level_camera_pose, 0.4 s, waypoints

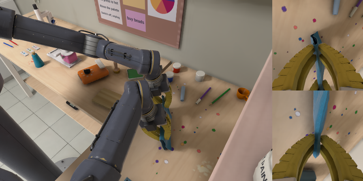R 64 623 365, 38 93 -4, 92 -38 -10, 3. L 82 624 516, 28 96 -3, 95 -28 -10, 2. Camera 697, -5 72 70, 100 6 0
R516656341538593496592462490003 L521656379528596497595472490002

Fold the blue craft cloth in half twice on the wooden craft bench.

R503664343558582494581442491005 L508665380537593496592463490004
